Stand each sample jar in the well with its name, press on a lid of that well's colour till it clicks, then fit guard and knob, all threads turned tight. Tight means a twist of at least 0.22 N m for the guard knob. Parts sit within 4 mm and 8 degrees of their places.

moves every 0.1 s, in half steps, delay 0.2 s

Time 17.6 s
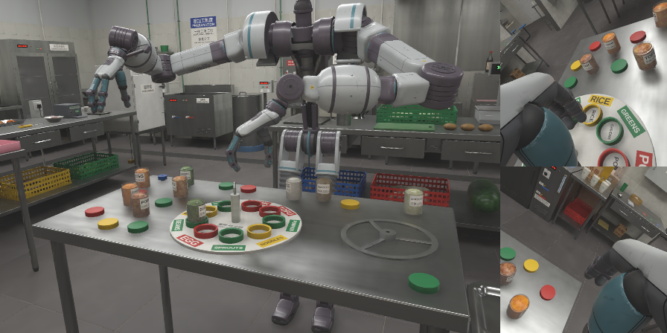C516 R382531582500600500463500407119t521486652i530630654m506630655e395502718 L504576541499600499596501528079t521492653i530392655m505392654e648520547

L591518567503492499500
L586518563503492499500
L578522557501492498500e573492542
L557526540501494498500
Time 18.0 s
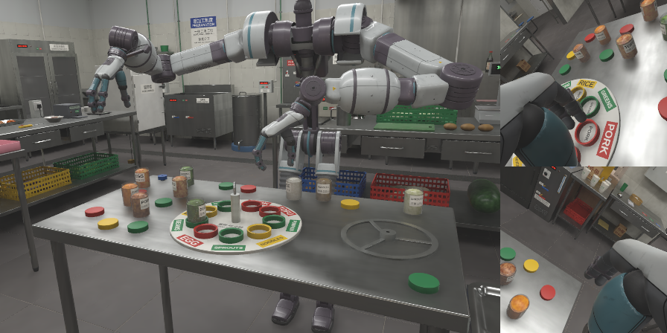C516 R382531582500600500463500407119t521486652i530630654m506630655e395502718 L523579555500600500594501534079t521492653i530392655m505392654e666521557

L534528523
L513520510
hold
L500500500500498500500
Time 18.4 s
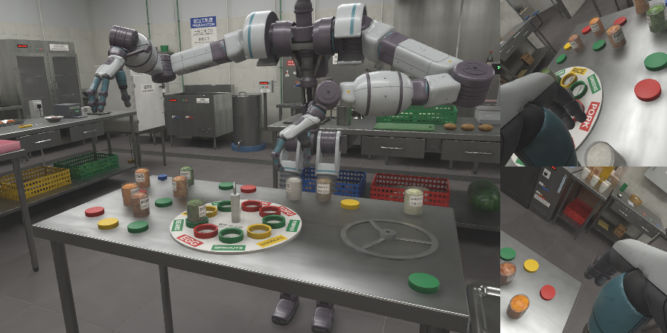C516 R382531582500600500463500407119t521486652i530630654m506630655e395502718 L534584562500600500593500537079t521492653i530392655m505392654e674521562

L500500500
hold
L500502500t501498500i500501500m500502500
L500512500t501495500i500504500m500505500
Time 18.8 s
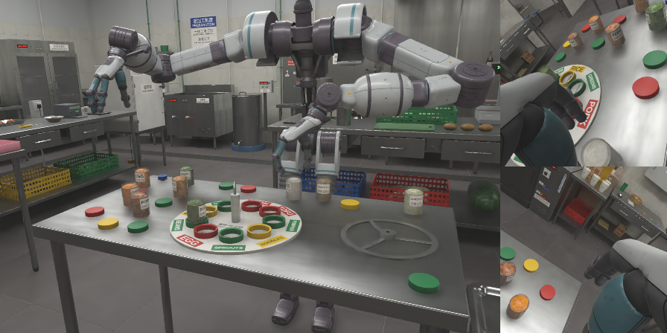C516 R382531582500600500463500407119t521486652i530630654m506630655e395502718 L534584562500600500592500538079t521492653i530392655m505392654e674521562

L497526501
L497536501t500496500i500505500m500505500
L499542502t500496500i500505500m500505500
L502542501i500505500m500505500
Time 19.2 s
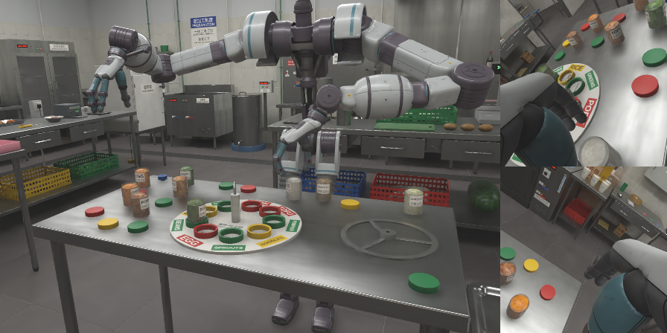C516 R382531582500600500463500407119t521486652i530630654m506630655e395502718 L534588563500600500592500538071t522488653i530396655m506397654e674523563

L500536500t500496500i500505500m500505500
L500528500t500496500i500505500m500505500
L500518500i500505500m500505500
L500508500t500496500i500505500m500505500
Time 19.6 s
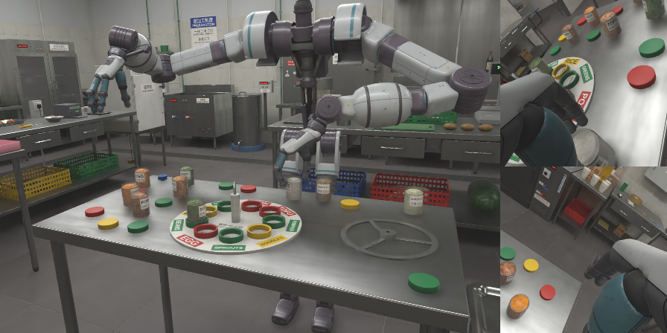C516 R382531582500600500463500407119t521486652i530630654m506630655e395502718 L534596563500600500593500538061t522484653i530402655m506403655e673527565

Lt499496500i500505500m500505500
Lt499496500i500506500m500505500
Lt500496500i500506500m500505500
Lt500500499i500502500m500501500
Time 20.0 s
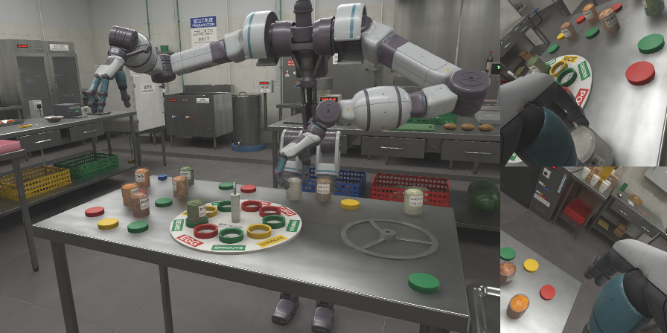C516 R382531582500600500463500407119t521486652i530630654m506630655e395502718 L534598563500600500592500538051t521479653i530408655m506409655e673527565

Lt501487498i500507498m500503499
Lt502473494i500515496m500507497
Lt503463491i500522494m501511496
L500498500t503465491
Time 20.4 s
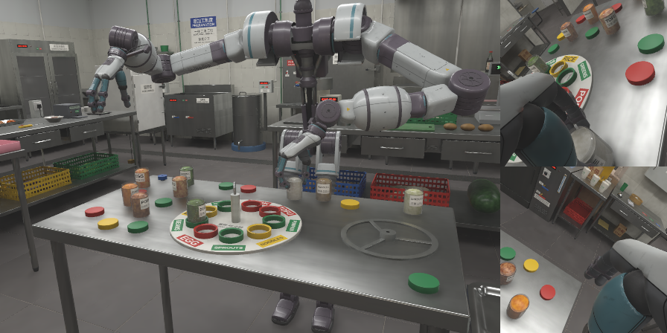C516 R382531582500600500463500407119t521486652i530630654m506630655e395502718 L534598563500600500592500538046t521477653i530411654m505411654e673527565

L494484498500504500500t503465491i499523494m501513497
L483470493500508500500e485482478
L460462481500516500500
L439462470500524500500
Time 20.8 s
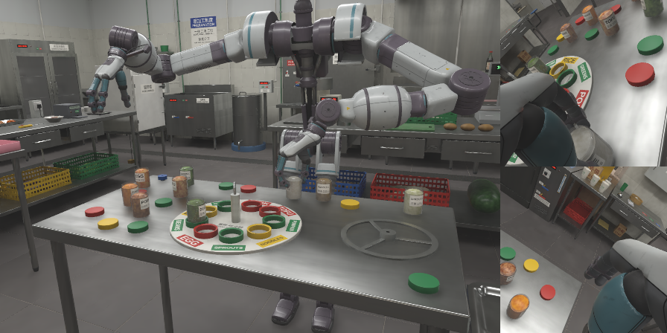C516 R382531582500600500463500407119t521486652i530630654m506630655e395502718 L533595562500600499593500535045t521477653i530411654m506411655e672526563

L420464459500530500500
L410470455501536498500
L405478453502538501500
L406484451502538501500
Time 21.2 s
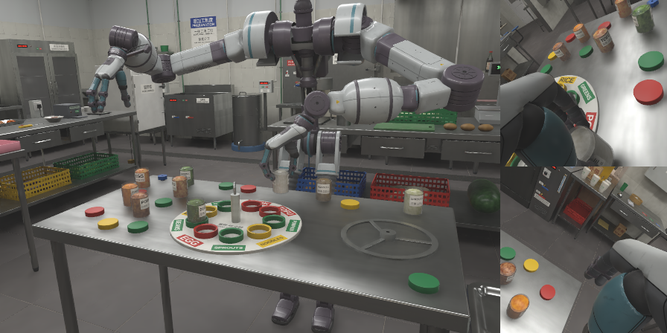C516 R382531582500600501463500407119t521486652i530630654m506630655e395502718 L517588555501600500599500515045t521477653i530412654m506412655e658522552

L408490452500536500500
L407492454500536500500
L407494454499538502500e392488467
L407494454499538502500e389490474
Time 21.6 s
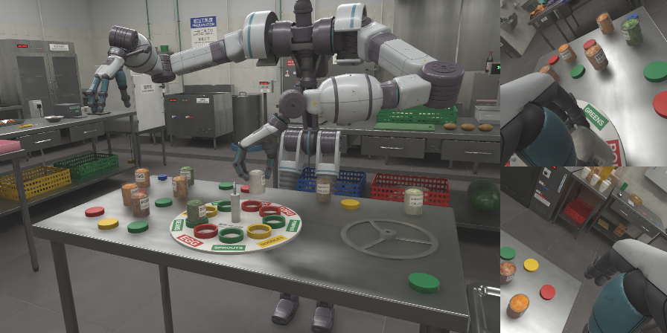C516 R382531582500600501463500407119t521486652i530630654m506630655e395502717 L497586545501600500599499487045t521477653i530412654m506412655e636519542

L408494452499536502500
L407494454498536499500
L412498456498536499500
L421502462497532501500
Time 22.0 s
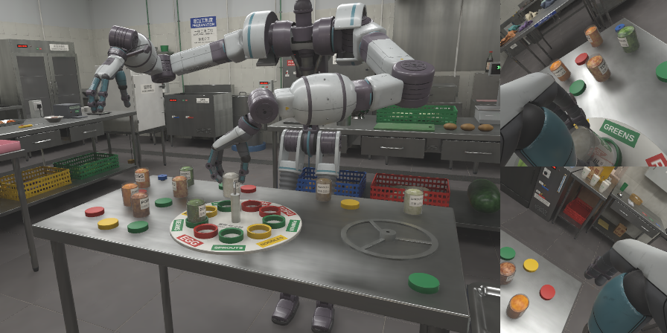C516 R382531582500600501463500407119t521486652i530630654m506630655e395502717 L478585535500600501592500461045t521477653i530412654m506412655e611518538

L443512471497524501500
L464518482497514501500
L486514492500506500500
hold
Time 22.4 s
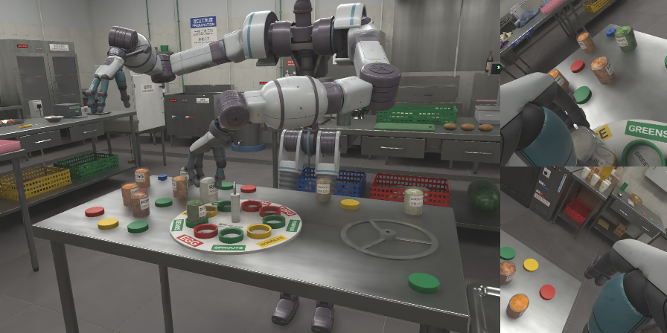C516 R382531582500600501463500407119t521486652i530630654m506630655e395502718 L465587529500600500583500444045t521477653i530412654m506412655e592520540

L501498498497500501500
hold
hold
L499504497
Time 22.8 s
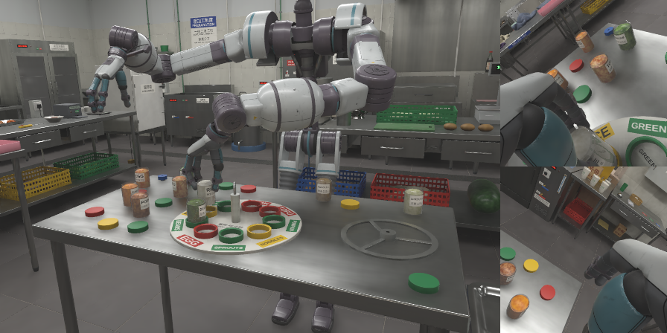C516 R382531582500600500463500407119t521486652i530630654m506630655e395502718 L464587528500600500583500444045t521477653i530412654m506412655e591520540

L498510495
L500518496e493502501
L499524497e495504502
L498526499
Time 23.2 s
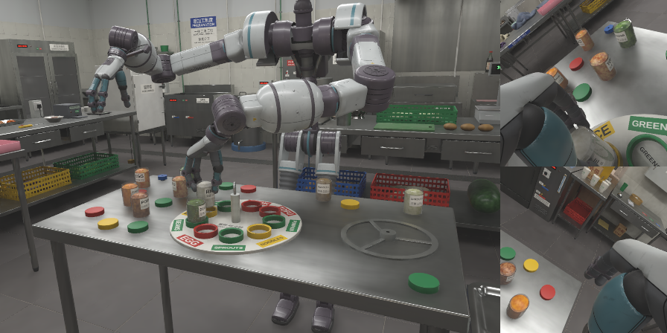C516 R382531582500600500463500407119t521486652i530630654m506630655e395502718 L464590528500600500583500444045t521477653i530412654m506412655e590520541

L499528502
L500522500
L500516500
L500508500
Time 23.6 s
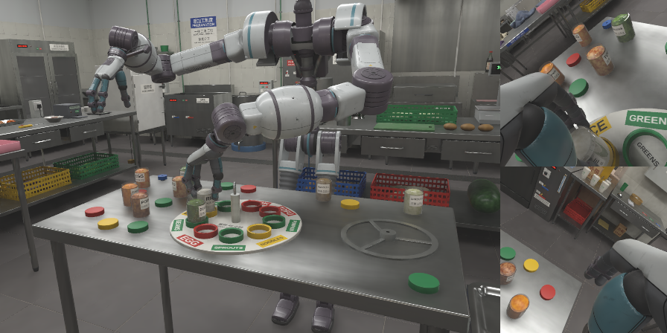C516 R382531582500600500463500407119t521486652i530630654m506630655e395502718 L464595527500600500583500444045t521477653i530412654m506412655e589523542

L501506498
hold
L500506500
hold
hold
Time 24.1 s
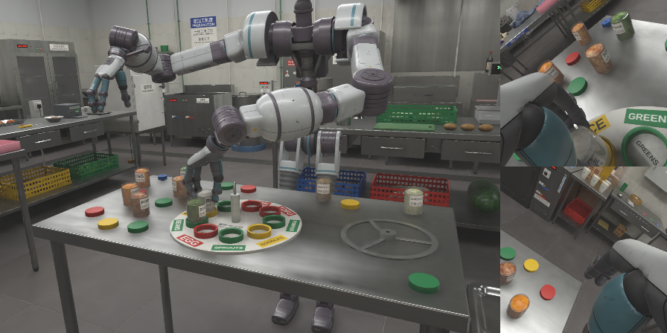C516 R382531582500600500463500407119t521486652i530630654m506630655e395502718 L464596527500600500583500444045t521477653i530412654m506412655e589523542

Lt502473494i500517496m500509497
Lt501491499i500506499m500503499
L501504498t500501500i500499500m500499500
hold
Li500499500m500499500
Lt500500499i500499500m500499500
L500498500t500502500i500497500m500497500
L502490501t500506500i500493500m500492500
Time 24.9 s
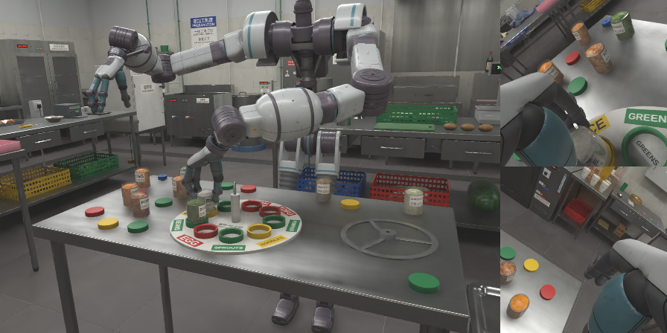C516 R382531582500600500463500407119t521486652i530630654m506630655e395502718 L464596527500600500583500444049t522479653i530410655m506410655e589523542

L502476501t500509500i500490500m500489500
L506462501t500509500i500489500m500489500
L515446506t500509500i500489500m500489500
L530440511t500505500e540468482
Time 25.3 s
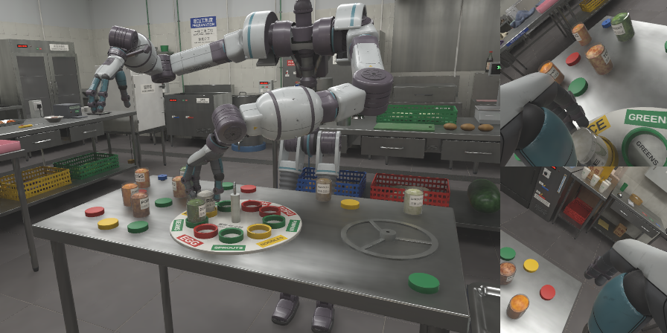C516 R382531582500600500463500407119t521486652i530630654m506630655e395502718 L464593527500600500583500444065t521486653i530401655m505401655e591521541

L554452516e564474484
L577472524e583486490
L595492532e599500497
L605496534e608500501
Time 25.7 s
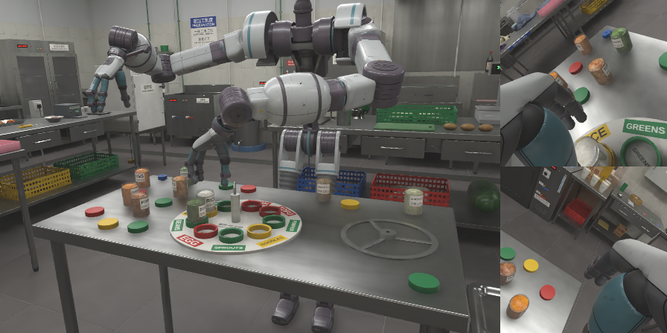C516 R382531582500600500463500407119t521486652i530630654m506630655e395502718 L472582530500600499583500444079t521492653i530392655m505392655e604517538

L611498536503502499500e612498507
L611500536e609496514
L609498536e607492520
L609500536e607490524
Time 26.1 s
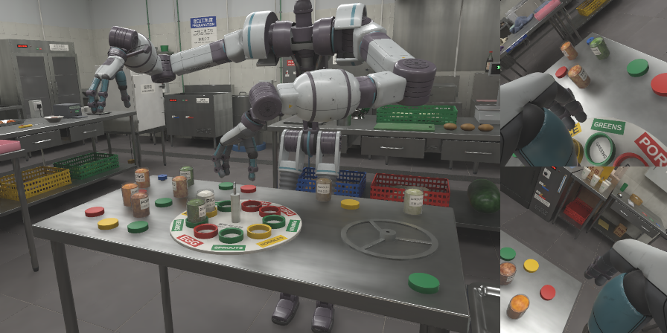C516 R382531582500600500463500407119t521486652i530630654m506630655e395502718 L494581537500600499582500443080t521492653i530392655m505392655e627516539

L611502536e607490529
L611500535e606486532
L609500536e604482538
L609500536e602480541
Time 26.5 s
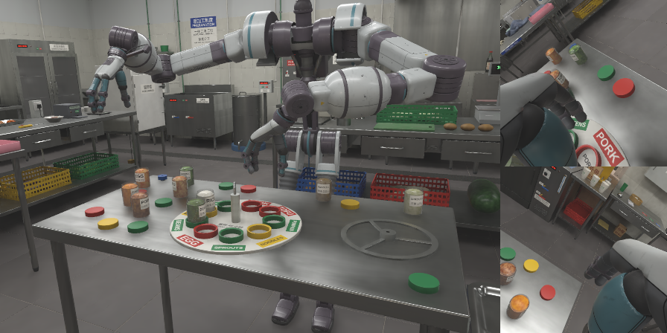C516 R382531582500600500463500407119t521486652i530630654m506630655e395502718 L517581545500600499582500443080t521492653i530392655m505392655e650513545

L609500536e600478547
L609502536503502499500e598476551
L603502533e590472554
L594506529
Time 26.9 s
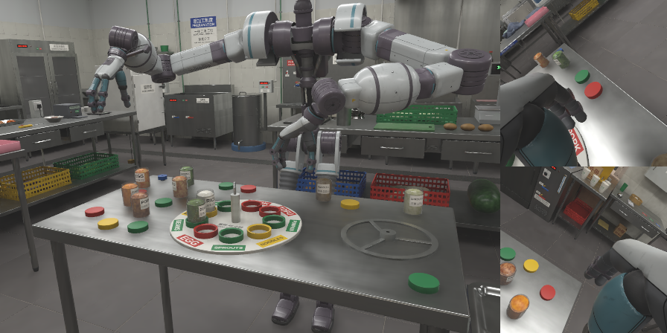C516 R382531582500600500463500407119t521486652i530630654m506630655e395502718 L540581552500600499582500443080t521492653i530392655m505392655e672509555

L569514521
L542524514
L519518506
hold
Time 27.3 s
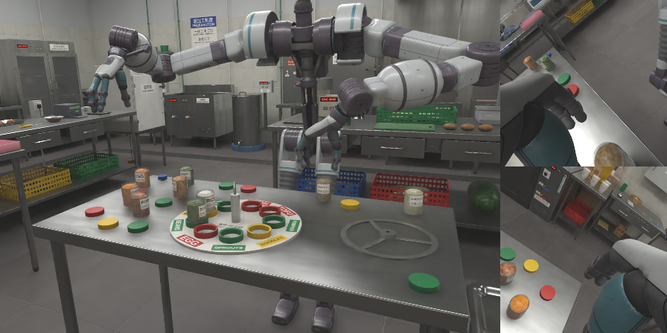C516 R383531582500600500463500407119t521486652i530630654m506630655e395502718 L557583558499600500582500443080t521492653i530392655m505392655e685505564

hold
hold
L500514500t500496500i500502500m500502500
L500528500t500493500i500505500m500505500
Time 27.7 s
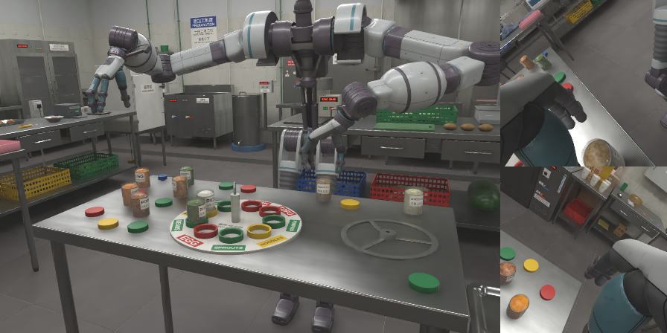C516 R382531582500600500463500407119t521486652i530630654m506630655e395502718 L559584558500600500582500443080t521492653i530392655m505392655e685505565

L500538500t500493500
L501542498t500494500i500505500m500505500
L501542498t500496500i500505500m500505500
L500536500t500496500i500505500m500505500
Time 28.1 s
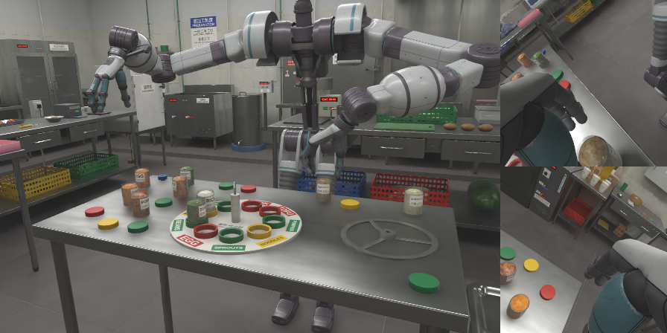C516 R382531582500600500463500407119t521486652i530630654m506630655e395502718 L559590558500600500582500442069t521486653i530397655m506396655e684508565

L500526500t500496500i500505500m500505500
L500518500t500496500i500505500m500505500
L500510500t500497500i500505500m500505500
Lt500497500i500505500m500505500
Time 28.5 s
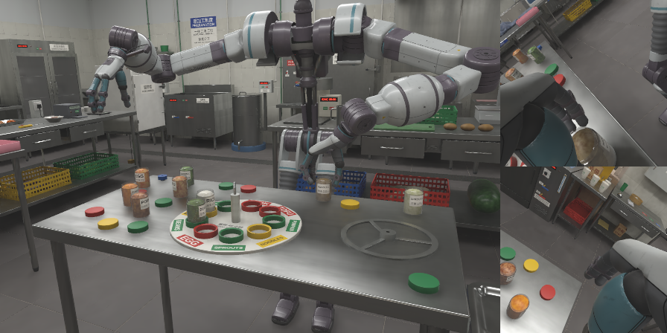C516 R382531582500600500463500407119t521486652i530630654m506630655e395502718 L559597558500600500582500443058t522481653i530403655m506402655e683511565

Lt500497500i500505500m500505500
Lt500496500i500505500m500506500
Lt500501500i499500500m500506500
Lt500501500i500501500m500501500
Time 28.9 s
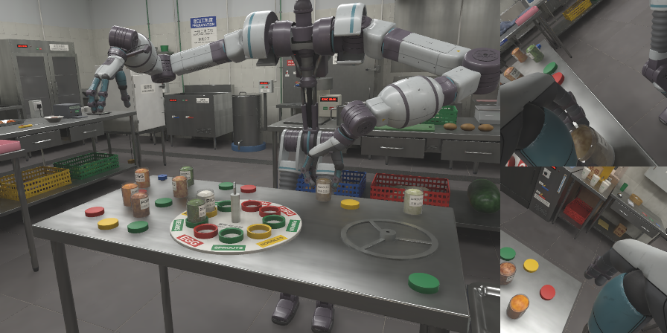C516 R382531582500600500463500407119t521486652i530630654m506630655e395502718 L559598558500600500582500443050t522479653i530408655m506409655e683511565

Lt501487498i500508498m500503498
Lt502472494i500517496m501507497
Lt503463491i500523494m501511496
hold
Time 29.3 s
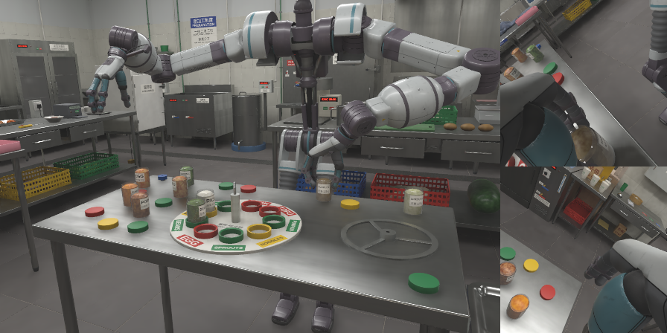C516 R382531582500600500463500407119t521486652i530630654m506630655e395502718 L559598558500600500582500443046t522477653i530410654m506411654e683511565

L498496499i499523494m500512497
L496486494e497490492
L488472486
L475468467500502500500
L458470450
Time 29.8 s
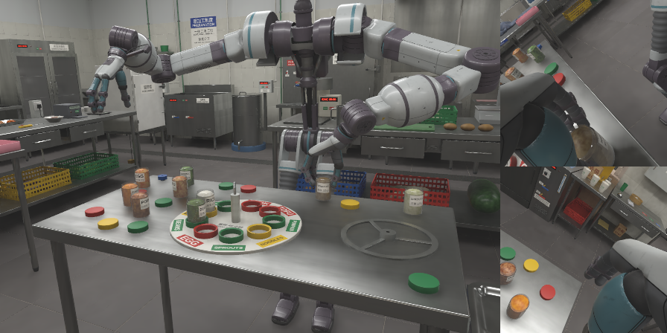C516 R382531582500600500463500407119t521486652i530630654m506630655e395502718 L558595557500600500582500443045t522476653i530410654m505412654e682509564

L445476431500504500500
L436480420e429510452
L433482417498504499500e423506452
L433482417498504499500e421506455
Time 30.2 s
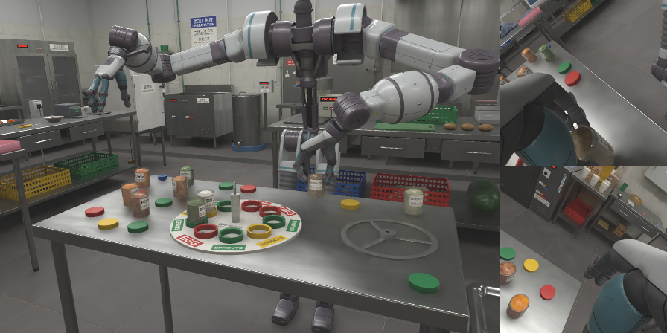C516 R382531582500600500463500407119t521486652i530630654m506630655e395502718 L547590543500600500580500441045t522476653i530410654m505412654e671511556

L432482419498504499500e420508459
L434486420e417508460
L433488417498504499500e414504463
L434492415e410502466
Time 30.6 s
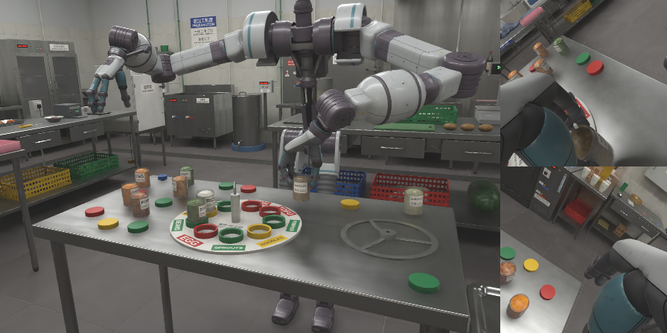C516 R382531582500600501463500407119t521486652i530630654m506630655e395502718 L533587526500600500579500438045t522476653i530410654m505412654e654513547

L433492417497504501500e407502469
L433496417e403502472
L433492417498504499500e397498476
L435492418498504499500e392494478
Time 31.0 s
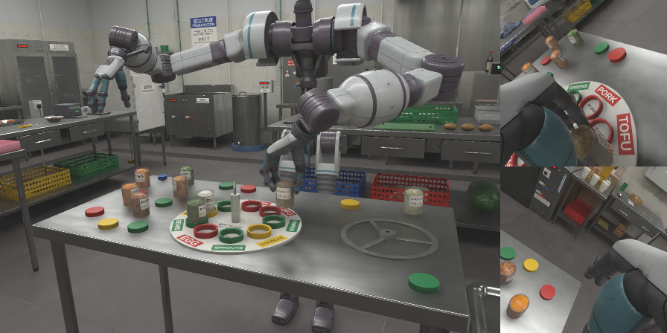C516 R382531582500600501463501407119t521486652i530630654m506630655e395502718 L519585508500600501577500436045t522476653i530410654m505412654e634514540

L437496423497504501500e394492483
L445504431e400494490
L459512448498502499500e421498497
L477518468e446502499
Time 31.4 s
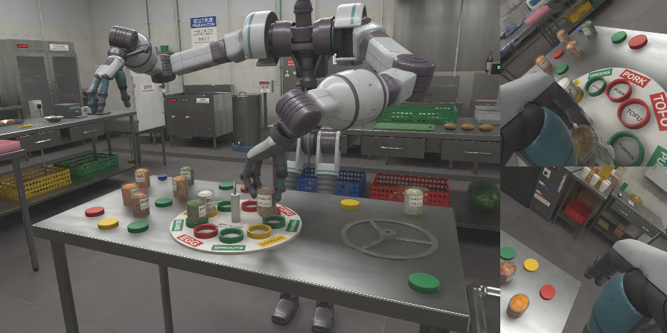C516 R382531582500600501463500407119t521486652i530630654m506630655e395502718 L506585492500600501575501434045t522476653i530410654m505412654e611513537

L490516487
L498504495
hold
hold
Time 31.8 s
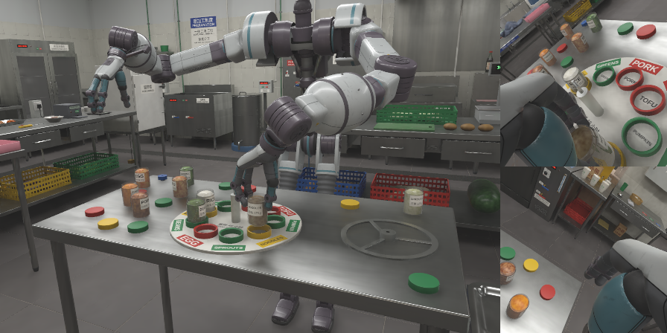C516 R382531582500600500463500407119t521486652i530630654m506630655e395502718 L503587488500600501575500433045t522476653i530410654m505412654e604513536

L502500501498500499500
L500498500
L502502501
L503508503
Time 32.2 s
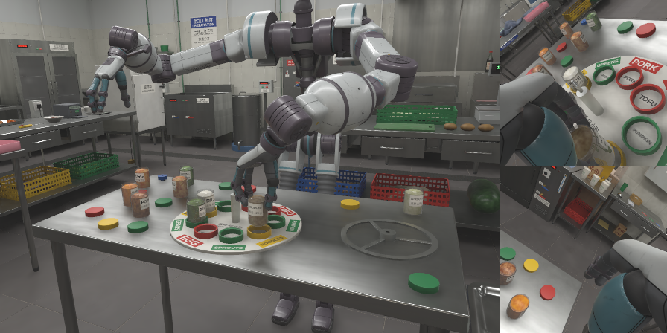C516 R382531582500600500463500407119t521486652i530630654m506630655e395502718 L503587488501600500575499433045t522476653i530410654m505412654e604513536

L505514504
L505520504
L504524502
L500526500
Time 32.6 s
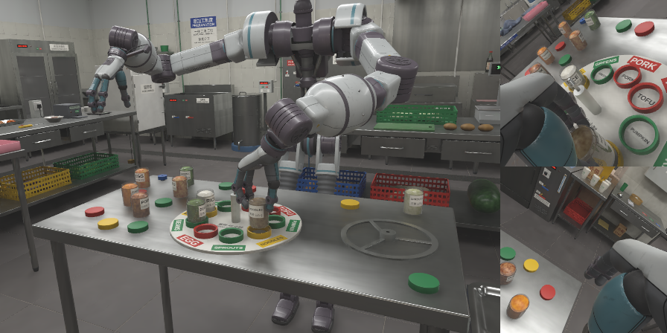C516 R382531582500600500463500407119t521486652i530630654m506630655e395502718 L504590489501600500575499433045t522476653i530410654m505412654e605515537

L498524499
L500522500
L502514501
L503504499
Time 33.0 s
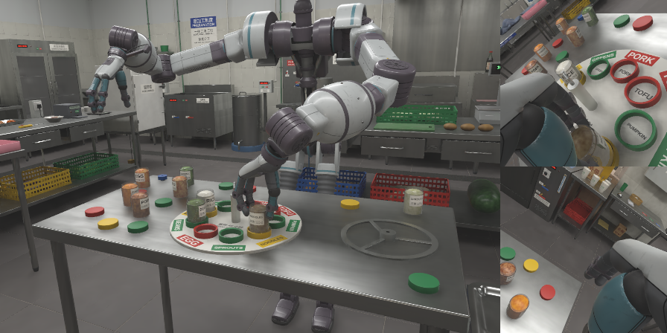C516 R382531582500600500463500407119t521486652i530630654m506630655e395502718 L504596489501600500575499433045t522476653i530410654m505412654e603517538

L502504501
hold
L502504501500500500500
hold
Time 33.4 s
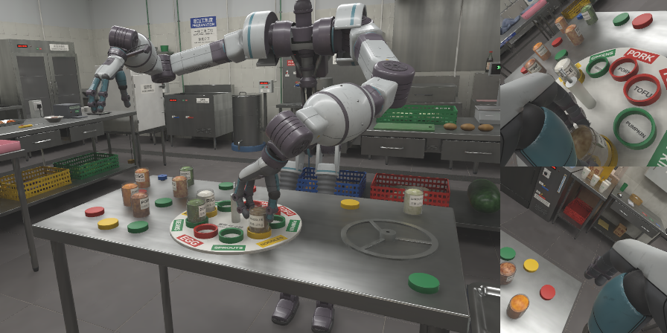C516 R382531582500600500463500407119t521486652i530630654m506630655e395502718 L504596489500600500575500433045t521476653i530410654m505412654e603518538

hold
Lt501482497i499512498m501506499
L502502501t501500500i500501500m500501500
Lt500501500i500499500m500499500
hold
Lt500499500i500499500m500499500
L503500499t500501500i500499500m500499500
L500496500t500504500i500495500m500495500
L500490500t500507500i500490500m501489500
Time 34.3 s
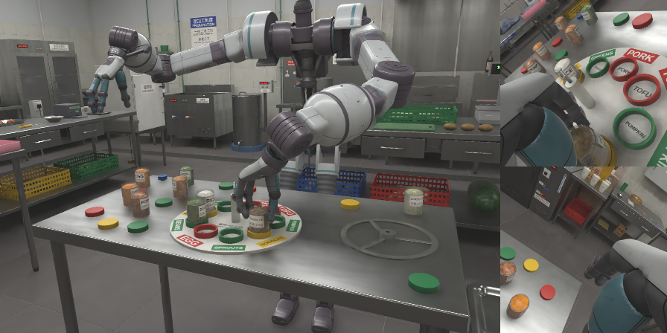C516 R382531582500600500463500407119t521486652i530630654m506630655e395502718 L504596489500600500575500433050t521479653i530408654m505409655e603518538

L502476501t500509500i500488500m501486499
L506462502t500509500i500489500m501488500e518478493
L515448506t500508500i500492500m500492500e534472491
L528440510500498500500i500496500e551472492
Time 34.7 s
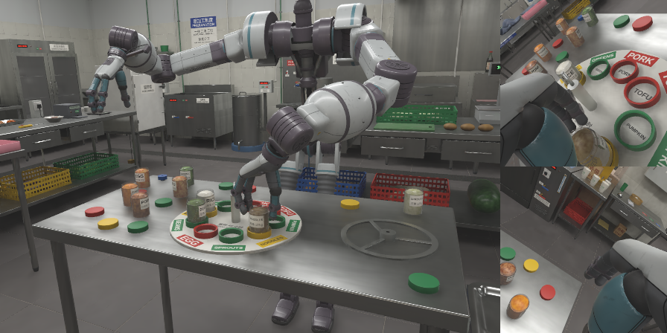C516 R382531582500600500463500407119t521486652i530630654m506630655e395502718 L504591489500600500575499434072t521488653i530395655m506396654e605515537

L552452516502496501500i500499500e577482498
L574470521502494501500e597490507
L595492527502492501500e613498516
L604496531502492501500e621498523
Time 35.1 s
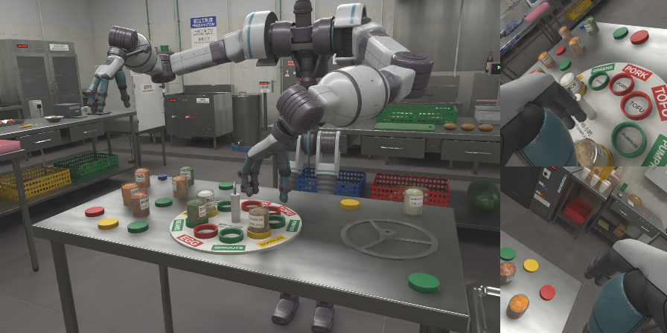C516 R382531582500600500463500407119t521486652i530630654m506630655e395502718 L514582492500600499576499436080t521493653i530392655m506392655e621511537

L610498534502492501500e621496528
L609502536503492499500e617494532
L608500533502492501500e612490539
L608498533502492501500e607486544
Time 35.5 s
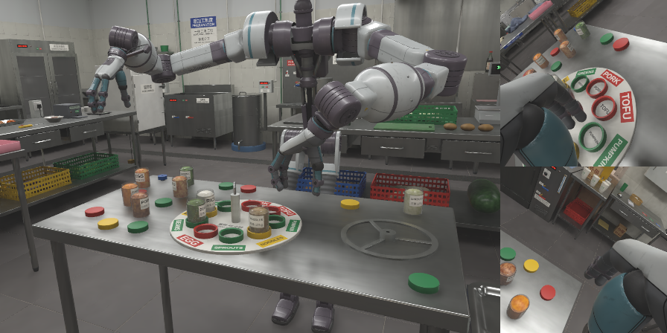C516 R382531582500600500463500407119t521486652i530630654m506630655e395502718 L536581499500600499580499440081t521493653i530392655m506392655e646510542

L610500534502492501500e603484548
L610504534503492499500e598484551
L608498531503492499500e595478553
L606498532500492500500e589474556
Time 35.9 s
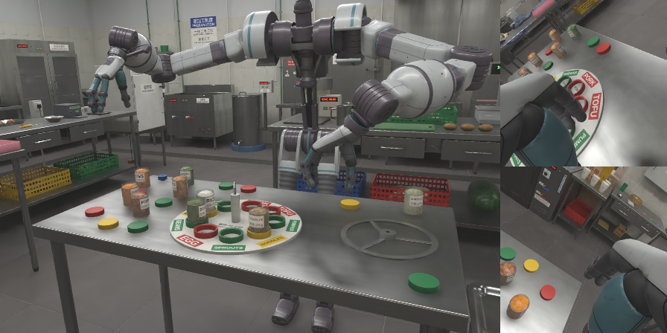C516 R382531582500600500463500407119t521486652i530630654m506630655e395502718 L559581506500600499584500445081t521493653i530392655m506392655e668507553

L606500532500492500500e588472559
L608500533503492499500e583470561
L608500533503492499500e577468563
L608498533500492500500e574462566
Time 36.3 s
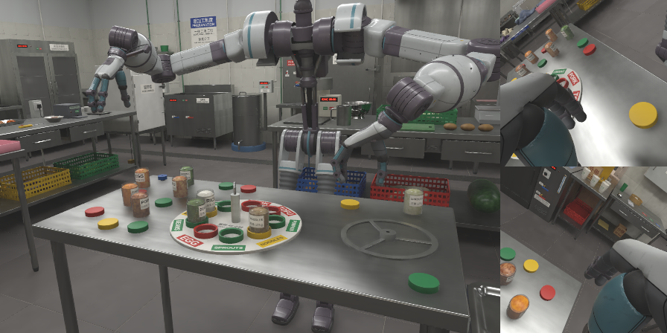C516 R382532582500600500463500407119t521486652i530630654m506630655e395503718 L582581513500600499587500451081t521493653i530392655m506392655e687501565

L608500533502492501500e569460568
L606502532503492499500e562458568
L600502530501492498500
L590508530501492498500
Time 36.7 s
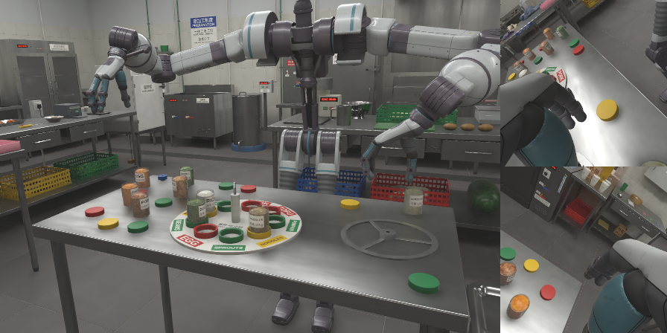C516 R382531582500600500463500407119t521486652i530630654m506630655e395502718 L605580519500600499590500456081t521493653i530392655m506392655e702492580

L566516519
L541520511500498500500
L517516505
L506508501
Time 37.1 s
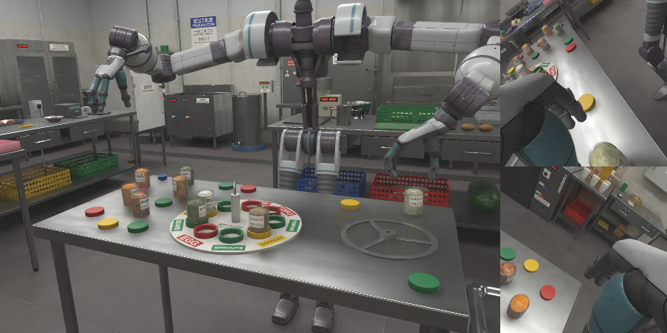C516 R382531582500600500463500407119t521486652i530630654m506630655e395502718 L619583524500600499591500459081t521493653i530392655m506392655e709487589

hold
hold
L500512500t500498500i500502500m500502500
L502524501t500495500i500505500m500505500
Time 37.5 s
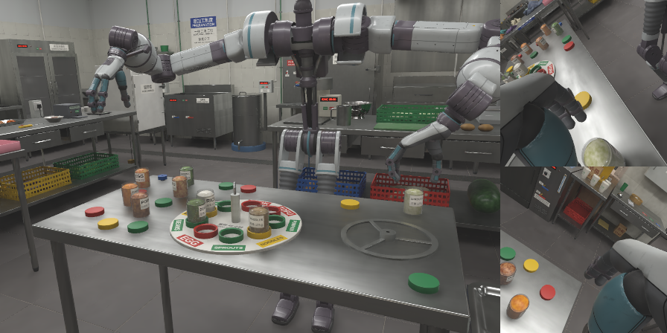C516 R382531582500600500463500407119t521486652i530630654m506630655e395502718 L620584524500600499591500460081t521493653i530392655m506392655e709487589

L502538501i500505500
L502542501t500495500i500505500m500505500
L500542500t500496500i500505500m500505500
L501536498500498500500t500496500i500505500m500505500
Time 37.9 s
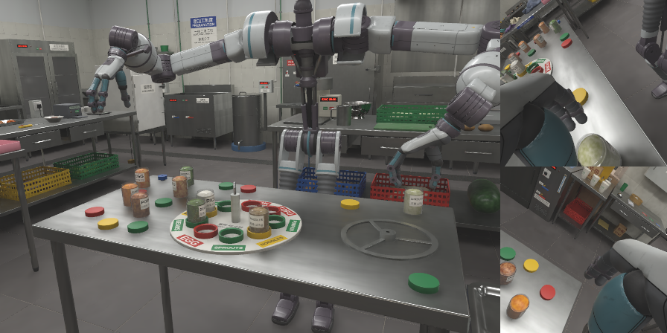C516 R382531582500600500463500407119t521486652i530630654m506630655e395502718 L621591525500600500591500459071t521488653i530397655m506397655e708489588

L500526500t500496500i500505500m500505500
L502518501500500500500t500496500i500505500m500505500
L500508500t500496500i500505500m500505500
Lt500496500i500505500m500505500
